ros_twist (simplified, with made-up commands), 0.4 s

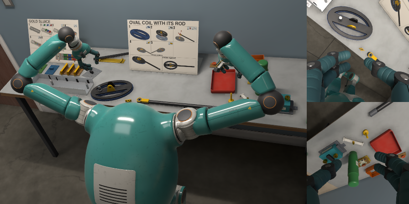R 403 -363 273, 31 -12 -94, 47 88 5, 57, tips 0 -37 145, 12 36 146, -12 36 147. L 360 313 299, 31 -11 -94, 58 -77 28, 22, tips 0 19 143, 12 -20 145, -12 -20 145. Base. Camera -732 -520 1234, 65 33 -69, 30 -94 -16

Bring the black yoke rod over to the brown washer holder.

right_twist: {linear: {x: 0.000, y: 0.000, z: 0.000}, angular: {x: 0.00, y: 0.00, z: 0.00}}
right_gripper: {position: 0.057}
right_thumb: {thumb_x: 0.000, thumb_y: 0.000, thumb_z: 0.000}
right_index: {index_x: 0.000, index_y: 0.000, index_z: 0.000}
right_middle: {middle_x: 0.000, middle_y: 0.000, middle_z: 0.000}
left_twist: {linear: {x: 0.069, y: -0.011, z: -0.010}, angular: {x: -0.54, y: 0.03, z: 0.43}}
left_gripper: {position: 0.032}
left_thumb: {thumb_x: 0.000, thumb_y: 0.010, thumb_z: 0.003}
left_index: {index_x: 0.000, index_y: -0.006, index_z: 0.003}
left_middle: {middle_x: 0.000, middle_y: -0.006, middle_z: 0.003}
cmd_vel: {linear: {x: 0.000, y: 0.000}, angular: {z: 0.000}}
